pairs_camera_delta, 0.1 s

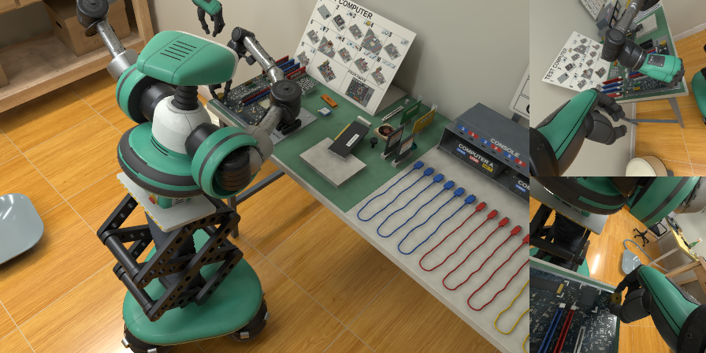R -156 -291 1725, 1 68 74, -90 33 -29, 8, tips 16 31 124, 15 64 125, 7 44 68, -10 40 61, -21 40 55. L -192 -524 1749, 1 67 74, -94 -24 24, 13, tips 15 -33 125, 24 -61 126, 7 -61 126, -10 -41 66, -21 -39 59. Base. Camera 1964, -1 -67 -74

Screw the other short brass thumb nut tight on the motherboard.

R: position x=+0 y=-1 z=+0 rotation rx=+0.0 ry=+1.0 rz=+1.1 grip=-8 thumb thumb_x=+3 thumb_y=+29 thumb_z=-12 index index_x=+6 index_y=-29 index_z=-13 middle middle_x=+0 middle_y=+0 middle_z=-2 ring ring_x=+0 ring_y=+0 ring_z=-2 little little_x=+0 little_y=+1 little_z=-2 | L: position x=+0 y=+0 z=+0 grip=+1 thumb thumb_x=+0 thumb_y=+0 thumb_z=+0 index index_x=+0 index_y=+0 index_z=+0 middle middle_x=+0 middle_y=+1 middle_z=+0 ring ring_x=+0 ring_y=+0 ring_z=+0 little little_x=+0 little_y=+0 little_z=+0 | base forward=+0 left=+0 turn_left=+0.0
